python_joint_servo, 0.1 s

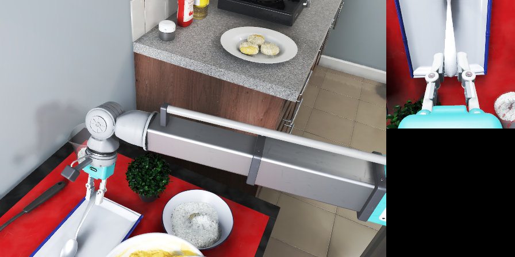R joints 81 191 193 21 -86 99, 260 -854 103, 37 -1 -93, -1 -100 1, 13. Torso joints 545. Camera 639 -466 766, -70 -29 -65, -44 90 7
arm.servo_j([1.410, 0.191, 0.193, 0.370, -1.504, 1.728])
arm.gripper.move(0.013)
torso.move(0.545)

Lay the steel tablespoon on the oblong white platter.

arm.servo_j([1.410, 0.191, 0.192, 0.370, -1.504, 1.727])
arm.gripper.move(0.000)
torso.move(0.517)
